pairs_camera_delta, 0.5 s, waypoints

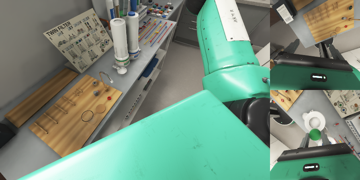R -66 -434 559, -15 61 78, -48 -73 49, 41. L -419 13 230, 0 55 84, 90 -36 24, 110. Base. Head -25 57. Camera 584, 0 -55 -84

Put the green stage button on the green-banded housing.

R: position x=+1 y=+3 z=+15 rotation rx=+0.3 ry=+0.1 rz=+0.0 grip=-10 | L: position x=+0 y=+0 z=+0 | base forward=+0 left=+0 turn_left=+0.0 | head pan=+0.1 tilt=-0.1
